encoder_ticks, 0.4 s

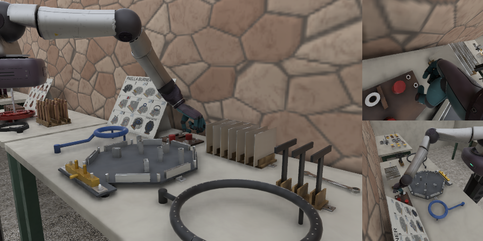R joints 17 92 49 66 62 -56 -71, 697 33 865, 0 0 -100, 79 -61 0, 10, tips 18 29 107, 18 64 108, 7 43 74, -10 40 66, -21 39 59. Torso joints 883. Base. Camera 157 -1024 1189, 41 89 -22, 91 -42 -2
2241,3093,2611,2796,2751,1410,1239,10,18,29,107,18,64,108,7,43,74,-10,40,66,-21,39,59,883,0,0,2048

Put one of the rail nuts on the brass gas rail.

2193,3141,2619,2707,2791,1343,1306,10,18,29,107,18,64,108,7,43,74,-10,40,65,-22,40,59,883,0,0,2048
